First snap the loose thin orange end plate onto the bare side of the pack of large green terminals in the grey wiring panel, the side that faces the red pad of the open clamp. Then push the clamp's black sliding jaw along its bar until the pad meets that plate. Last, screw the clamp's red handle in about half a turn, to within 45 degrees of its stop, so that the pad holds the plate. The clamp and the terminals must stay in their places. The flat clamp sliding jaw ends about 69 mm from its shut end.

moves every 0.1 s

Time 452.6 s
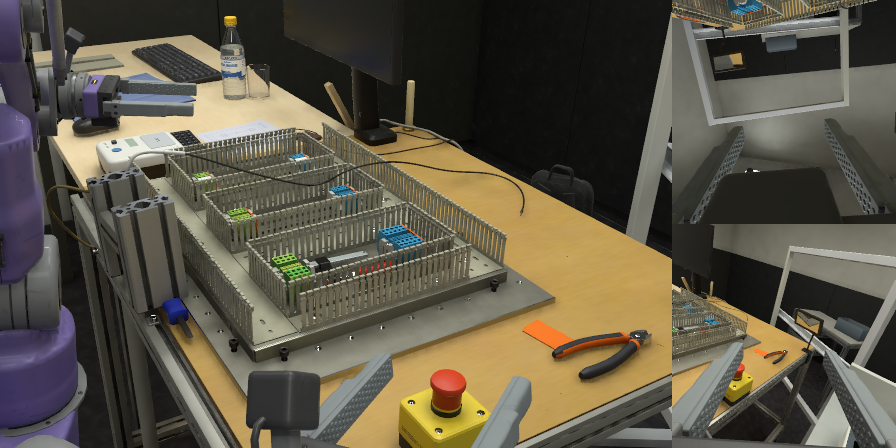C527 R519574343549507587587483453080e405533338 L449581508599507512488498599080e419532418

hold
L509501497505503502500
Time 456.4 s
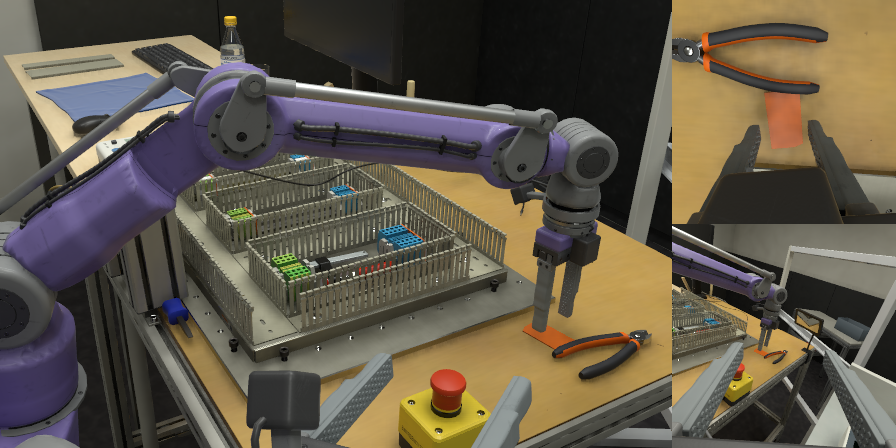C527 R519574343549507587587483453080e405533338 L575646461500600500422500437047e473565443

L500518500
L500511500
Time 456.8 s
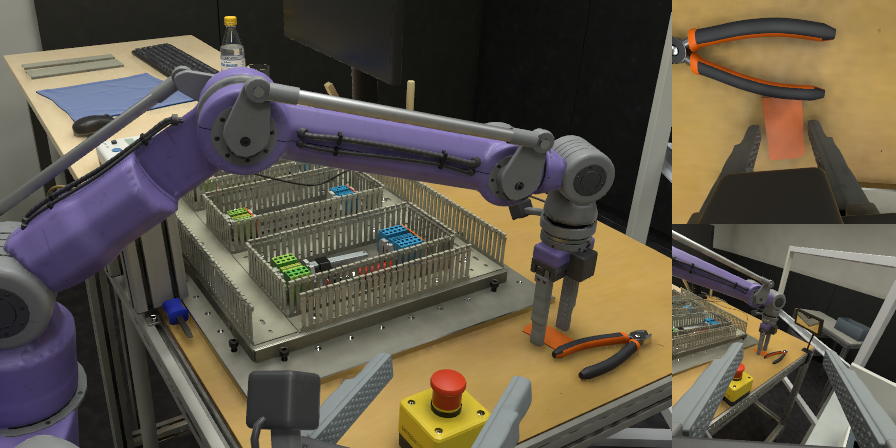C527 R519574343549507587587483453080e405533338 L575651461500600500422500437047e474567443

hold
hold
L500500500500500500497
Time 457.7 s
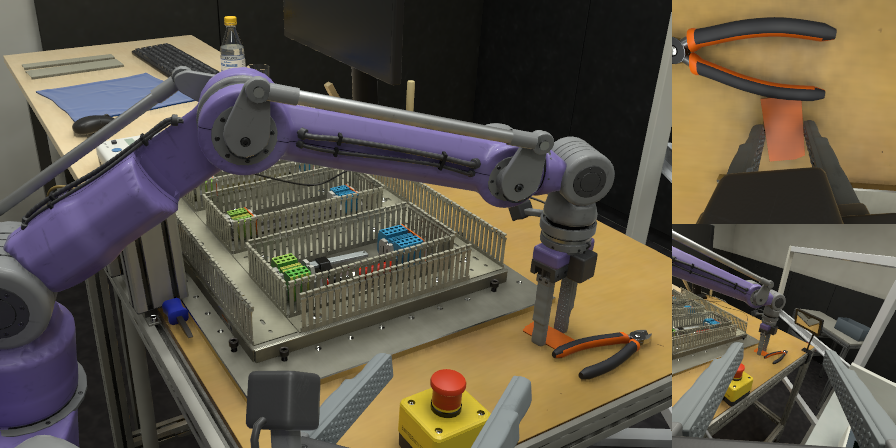C527 R519574343549507587587483453080e405533338 L575651461500600500422500437038e474567443

L500500500500500500497
hold
L500500500500500500497
L500500500500500500497
L500500500500500500497
L500500500500500500497
hold
L500500500500500500497
L499500500
L496499501
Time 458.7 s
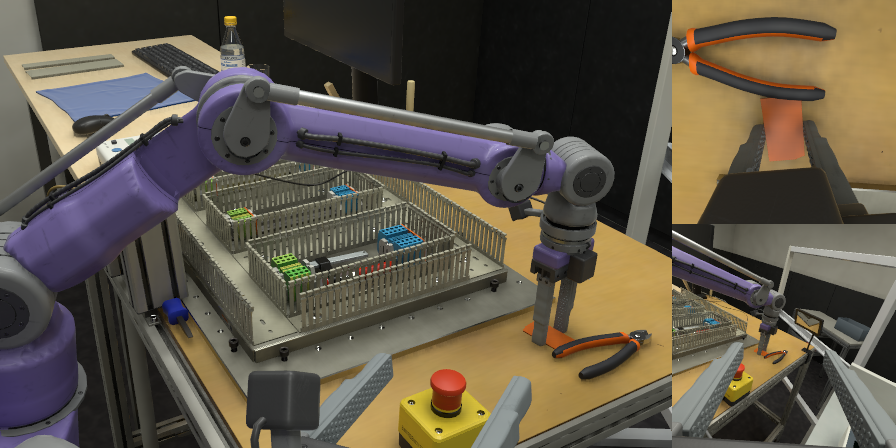C527 R519574343549507587587483453080e405533338 L574651461500600500422500437038e474566443

L492498502500501500500
L486497497500504500500
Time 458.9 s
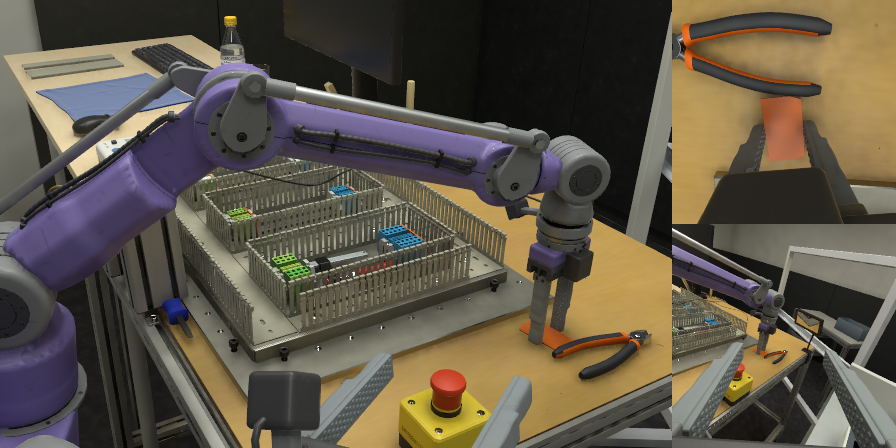C527 R519574343549507587587483453080e405533338 L573650461500600500422500438038e473565443

L480497491500507500500
L478498487500509500500
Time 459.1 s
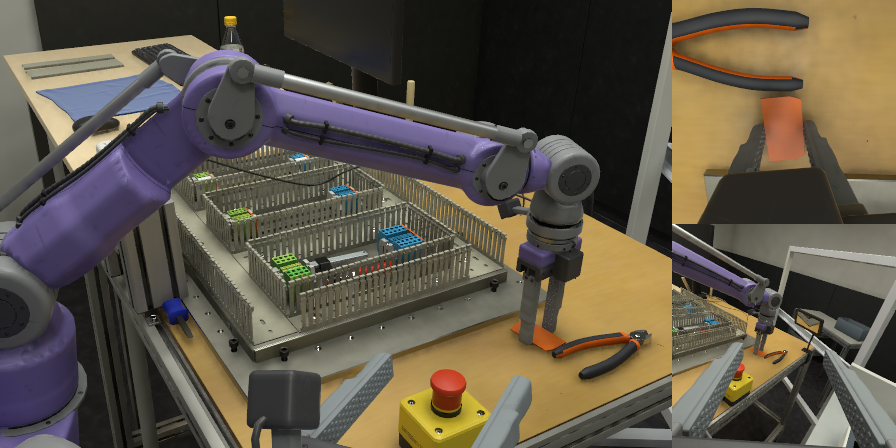C527 R519574343548507587587483453080e405533338 L570650460500600500420500440038e470560442

L479500487500510500500
L485503490500507500500
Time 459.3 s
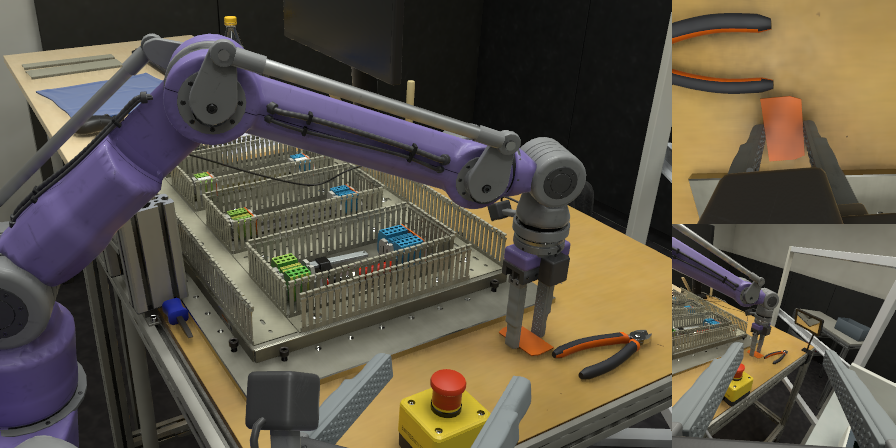C527 R519574343548507587587483453080e405533338 L564650457501600500415500448038e466556440

L492504494500504501500
L497503497
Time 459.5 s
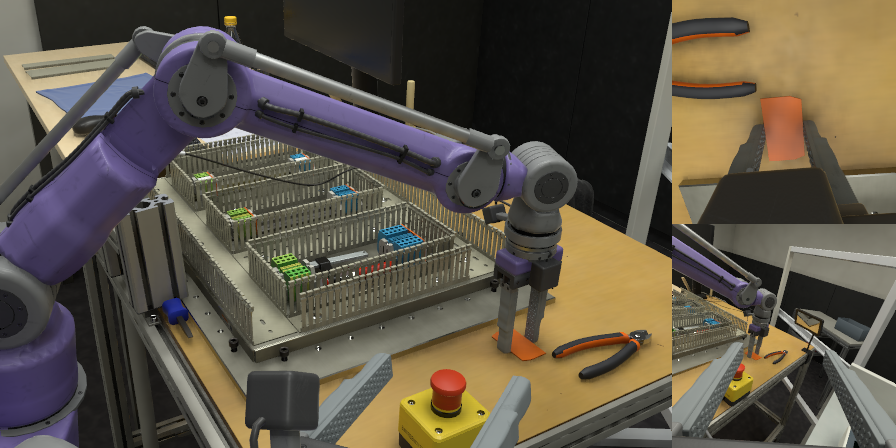C527 R519574343548507587587483453080e405533338 L562651455500600500413500451038e465555440

hold
hold
L500500500500500500510
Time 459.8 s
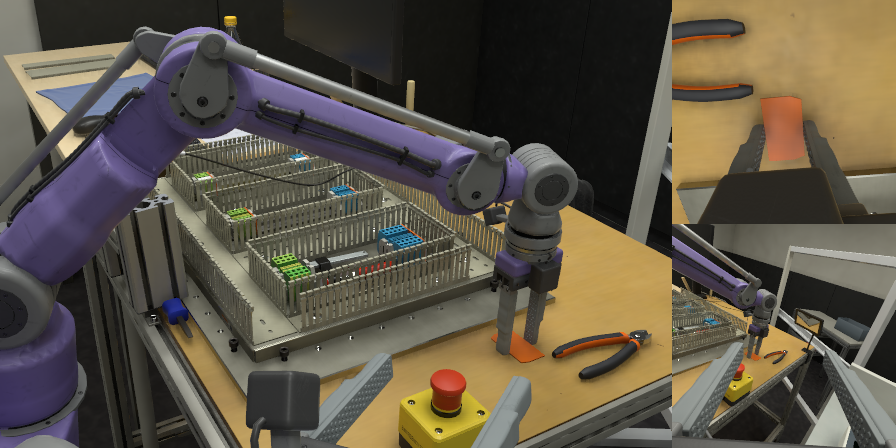C527 R519574343549507587587483453080e405533338 L562651455500600500413500451038e465555440

hold
hold
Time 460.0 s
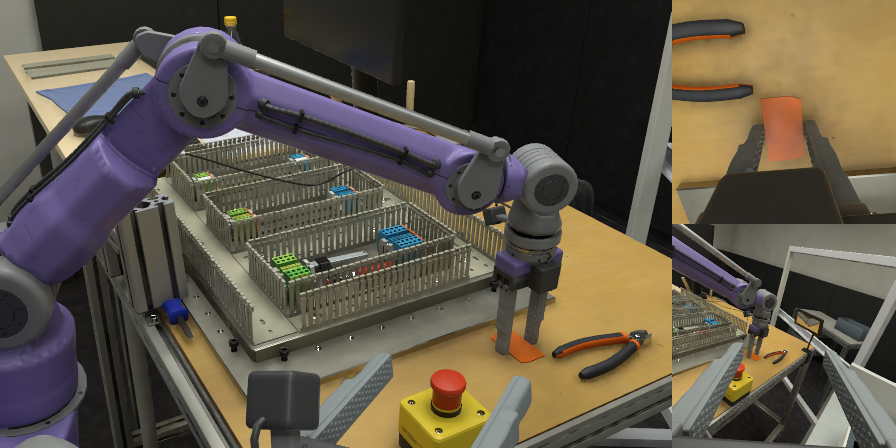C527 R519574343549507587587483453080e405533338 L562651455500600500413500451047e465555440

hold
hold
hold
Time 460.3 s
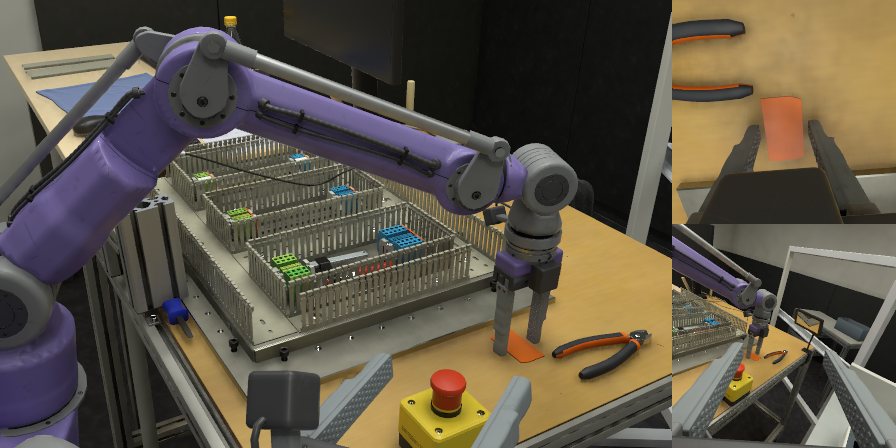C527 R519574343549507587587483453080e405533338 L562651455500600500413500451048e465555440

L500492500500500500532
L500484500501501499500
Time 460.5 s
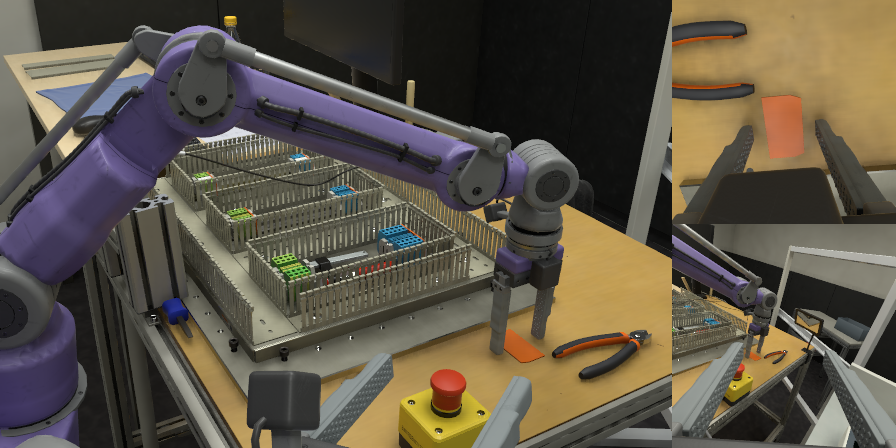C527 R519574343549507587587483453080e405533338 L562649455500600500413500451069e465554440

L500483501505510496500
L501485501510520492500
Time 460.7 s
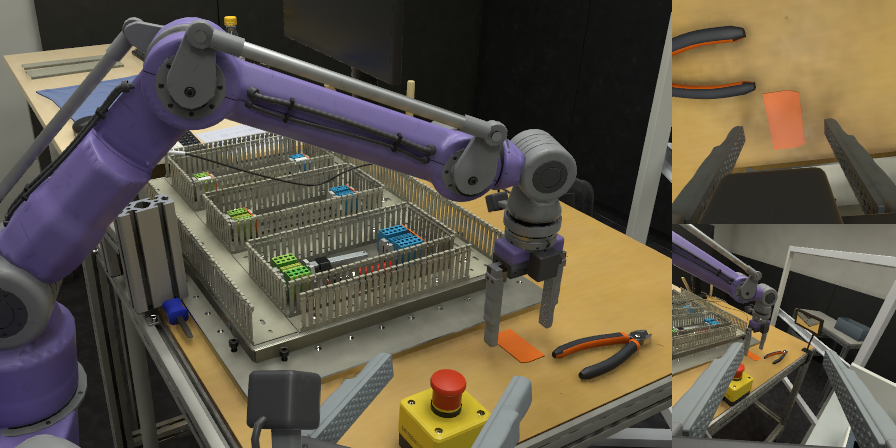C527 R519574343549507587587483453080e405533338 L562645455504600505408506460080e463552439

L501490501514527490500
L500494501517530489500
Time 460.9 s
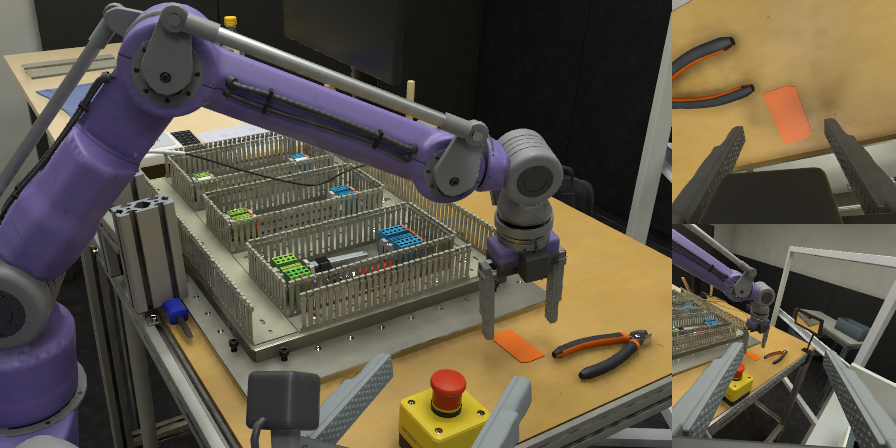C527 R519574343548507587587483453080e405533338 L562643455514598514403517482080e458548436

L500496501519531489500
L500496501520531491500
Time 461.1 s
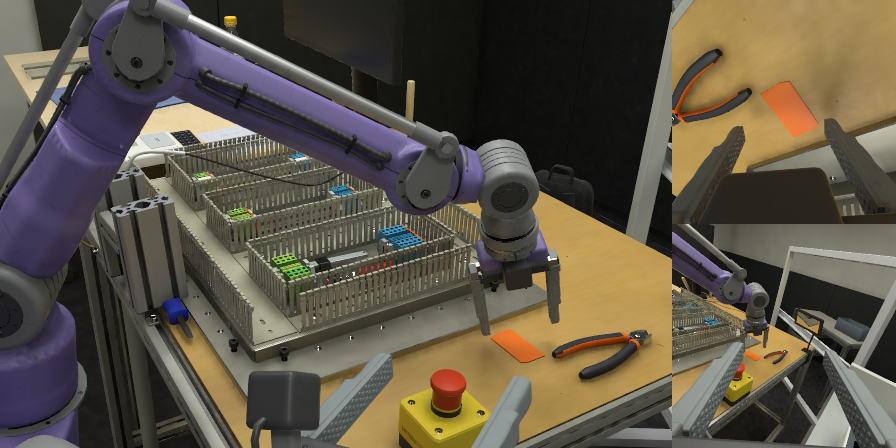C527 R519574343548507587587483453080e405533338 L562642456526594524404525508080e453544434

L500495500521530492500
L501495500522530492500
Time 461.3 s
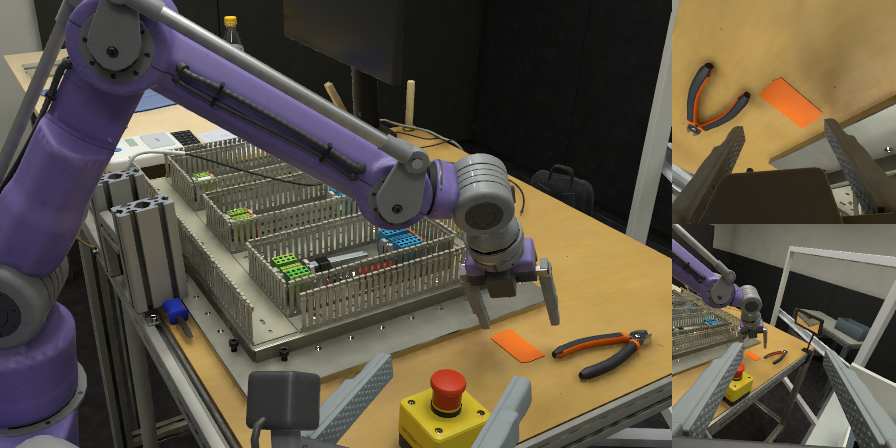C527 R519574343548507587587483453080e405533338 L562641456538587531410527534080e448541433

L500494500523529493500
L499493499524528494500
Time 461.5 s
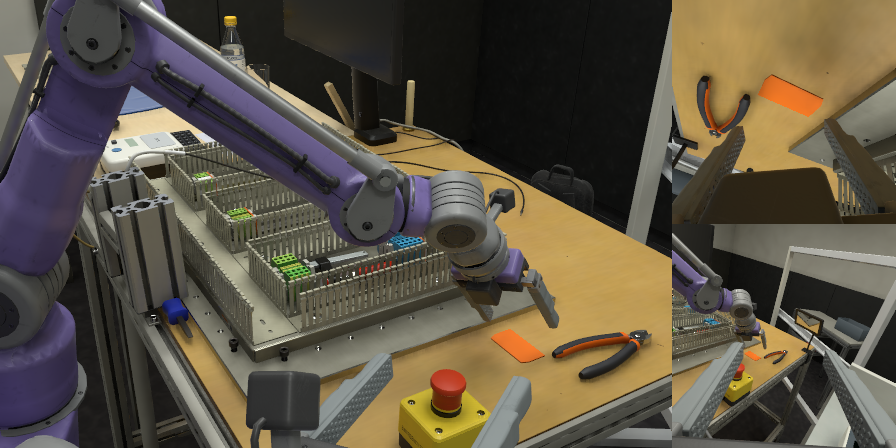C527 R519574343548507587587483453080e405533338 L562640456549579536421523557080e445539432

L499493499525528494500
L499493498525526495500
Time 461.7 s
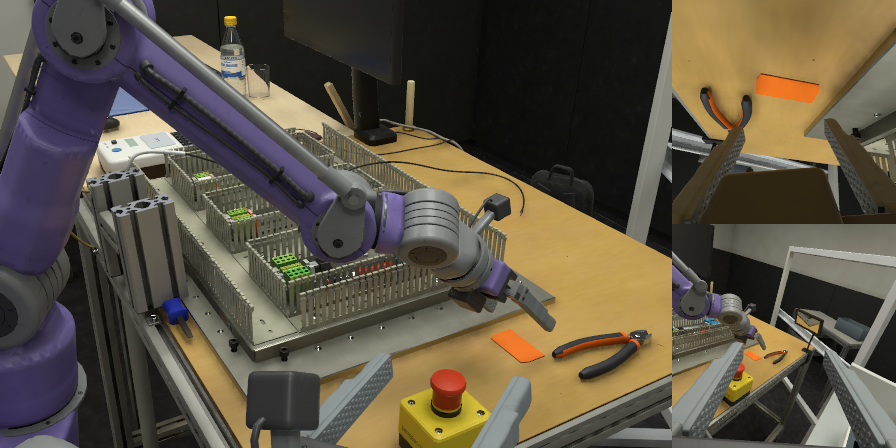C527 R519574343548507587587483453080e405533338 L562638455561569539436513576080e442538431

L499494498520520496500
L499495499514514497500
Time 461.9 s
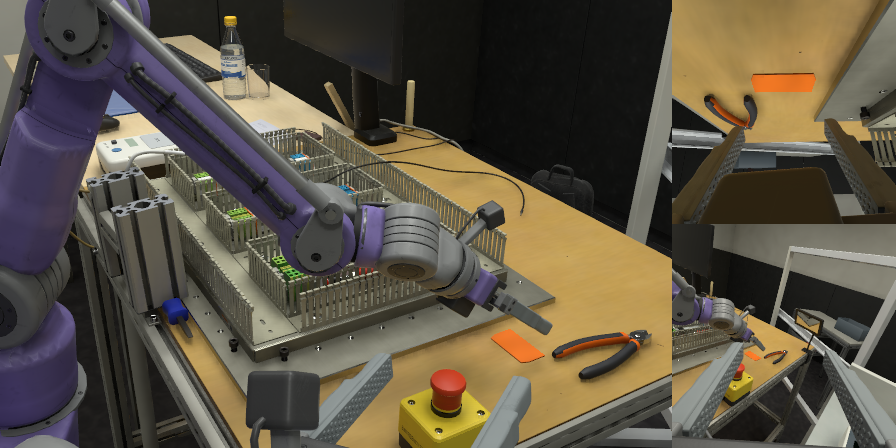C527 R519574343549507587587483453080e405533338 L562637455568562539448503585080e441537431

L500498500508507499500
hold
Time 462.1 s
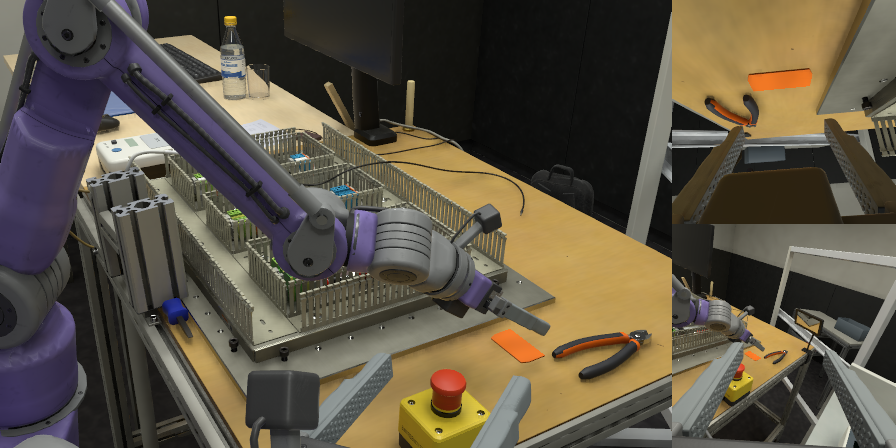C527 R519574343549507587587483453080e405533338 L562637455569560539451499587080e440537431

L500500500500500500500
hold
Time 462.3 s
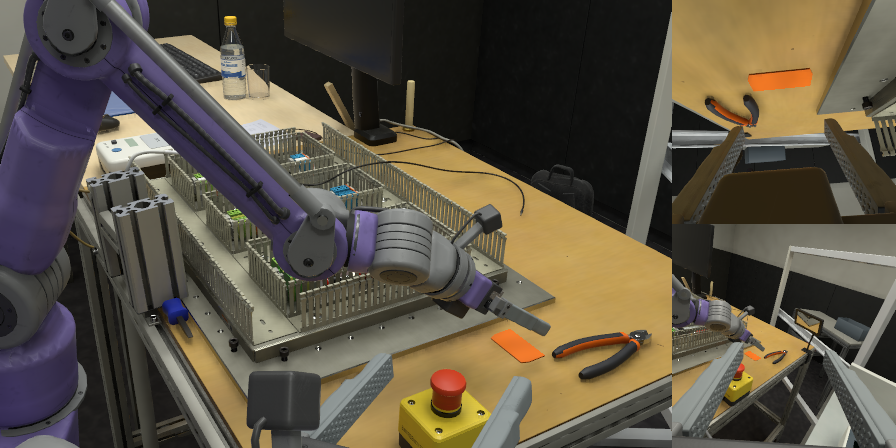C527 R519574343549507587587483453080e405533338 L562637455569560539451499587080e440537431

L500502500499500500497
L500510500
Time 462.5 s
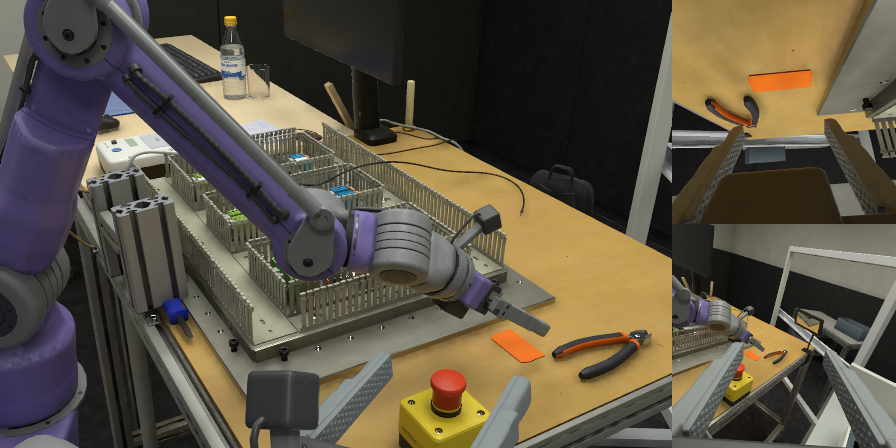C527 R519574343549507587587483453080e405533338 L562637455569560539451500587080e440537431

L500518500
L501522500
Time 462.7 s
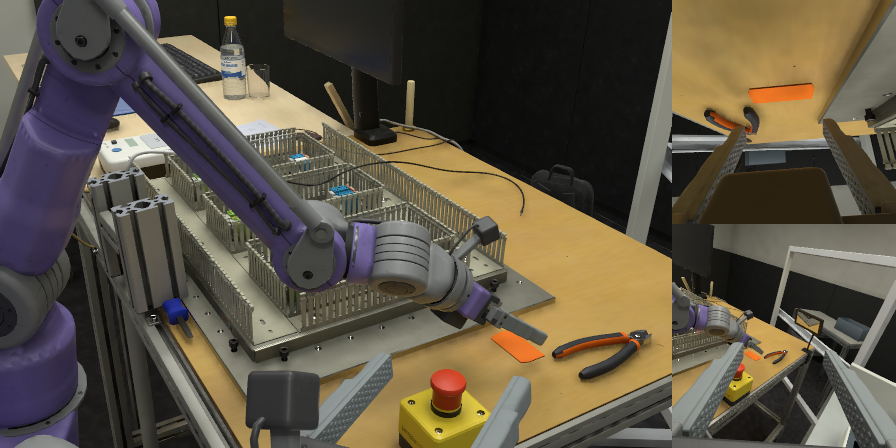C527 R519574343549507587587483453080e405533338 L562642455570560539451500587077e443538431

L501523500
L500518500500500500500
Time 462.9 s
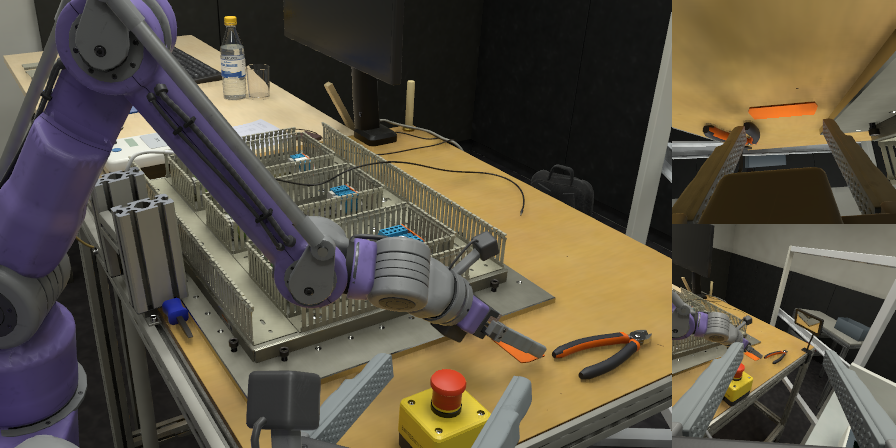C527 R519574343549507587587483453080e405533338 L562647455570560539451500587077e447540430

L499512500
L499507500
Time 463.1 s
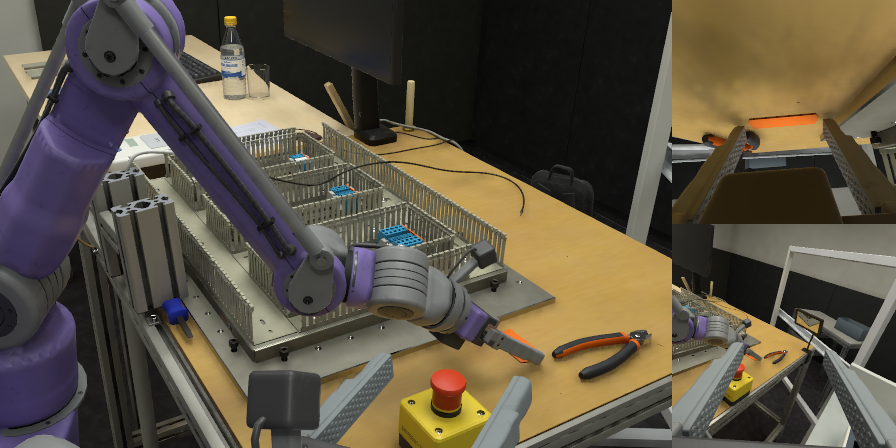C527 R519574343549507587587483453080e405533338 L562649455570560539451500587077e449542430

L500504500
hold
hold
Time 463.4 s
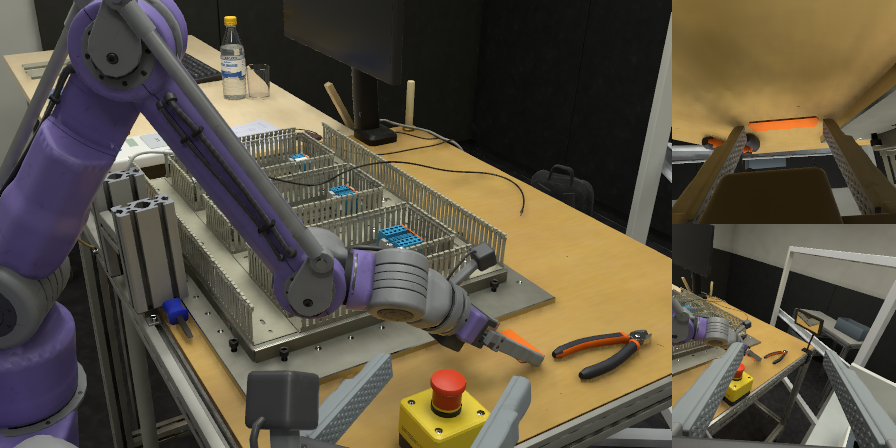C527 R519574343549507587587483453080e405533338 L562649455570560539451500587077e450542430

L500501500500500500497
hold
hold
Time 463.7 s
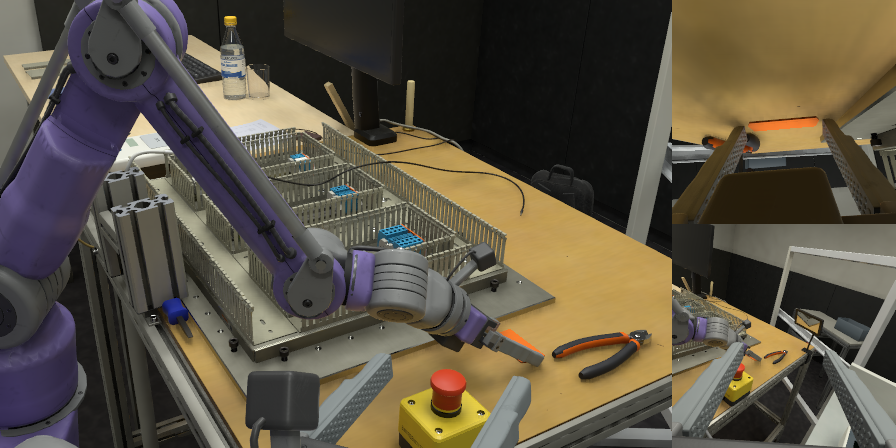C527 R519574343549507587587483453080e405533338 L562649455570560539451500587074e450542430

L500501500500500500497
hold
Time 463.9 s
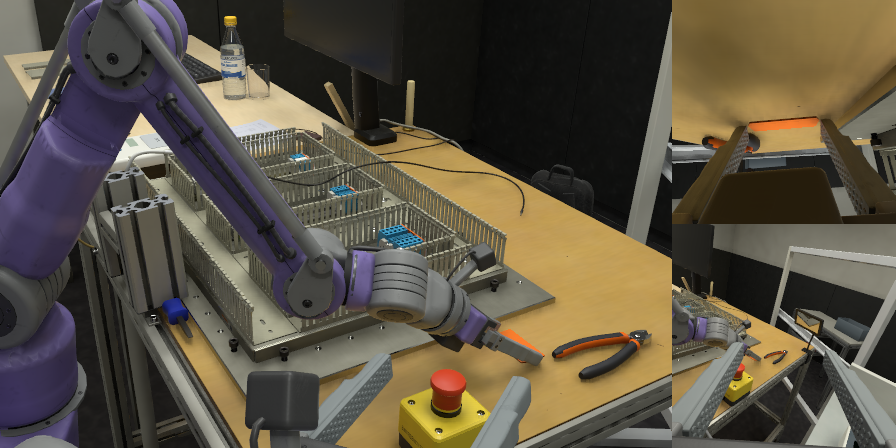C527 R519574343549507587587483453080e405533338 L562649455570560539451500587072e450542430

L501501500500500501497
hold
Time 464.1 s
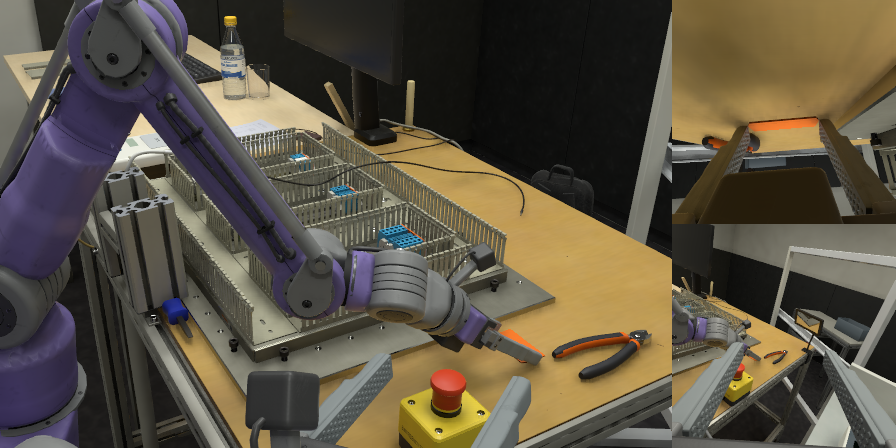C527 R519574343549507587587483453080e405533338 L562649455570560539451500587070e450542430

L501501500499500500497
hold
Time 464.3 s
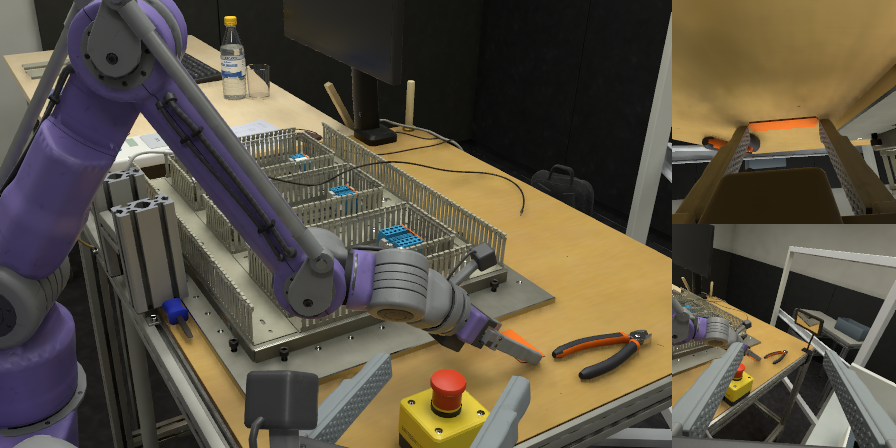C527 R519574343549507587587483453080e405533338 L562649455570560539451500587070e450542430

L500501500500500500497
L500501500500500500497
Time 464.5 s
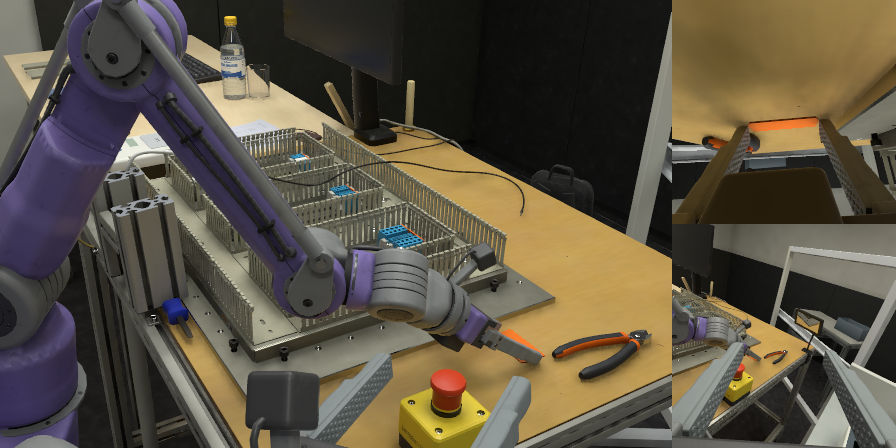C527 R519574343549507587587483453080e405533338 L562649455570560539451500587069e450542430

L500501500500500500497
hold
hold
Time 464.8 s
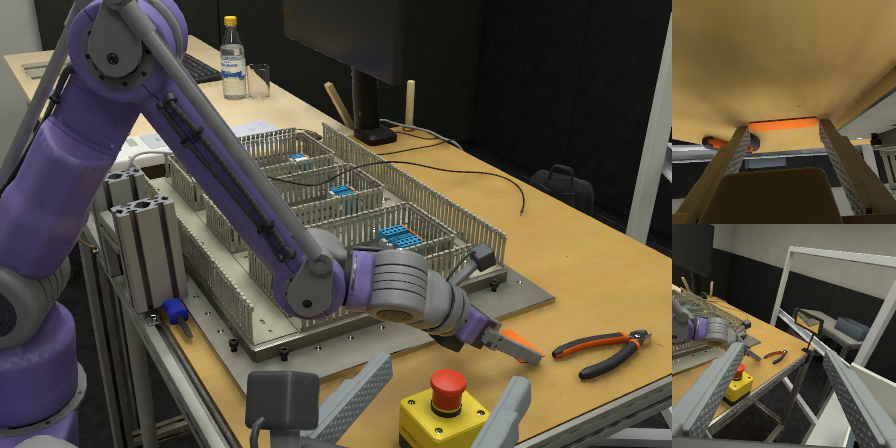C527 R519574343549507587587483453080e405533338 L562649455570560539451500587069e450542430

L500493500500500501497
L500482500
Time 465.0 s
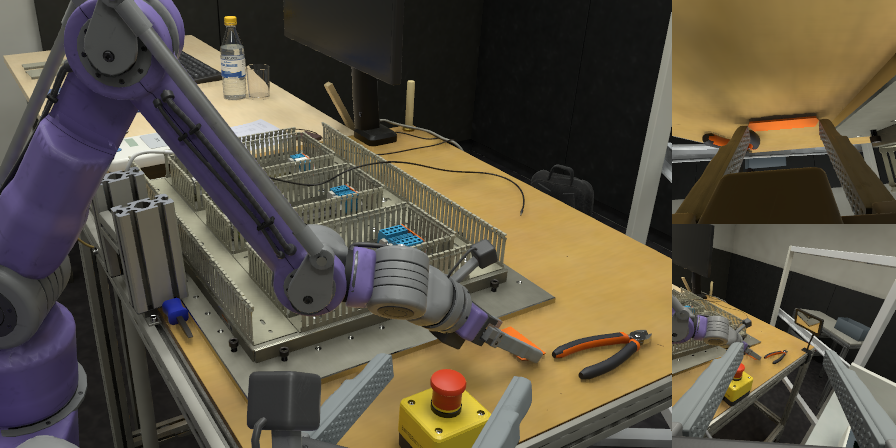C527 R519574343549507587587483453080e405533338 L562647455569560539451500587069e449542430

L499466501498499500500
L495454503495496499500
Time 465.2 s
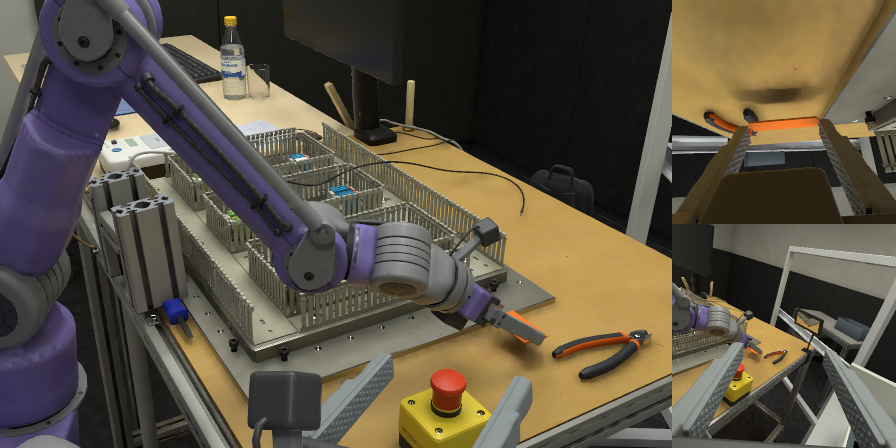C527 R519574343548507587587483453080e405533338 L562641455569561539451501587069e443538431

L486453508486485497500
L476457513477474496500
